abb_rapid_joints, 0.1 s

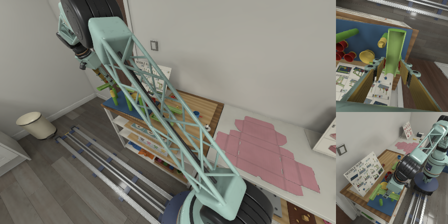R joints -26 51 56 -21 68 -101, 1002 353 226, 24 -25 -94, 72 69 0, 50. Torso joints 31. Base. Head -20 43. Camera 58 182 666, 69 -25 -68, -34 -94 0
MoveAbsJ [-26.1,50.6,56.2,-20.6,68.4,-100.9], vmax, fine, tool0;
g_MoveTo 49.8;
Set_torso [31.1];
Set_base [0.0,0.0,0.0];
Set_head [-19.9,43.1];

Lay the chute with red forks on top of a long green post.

MoveAbsJ [-25.2,53.2,51.5,-19.9,69.7,-102.5], vmax, fine, tool0;
g_MoveTo 44.2;
Set_base [-0.1,0.0,0.0];
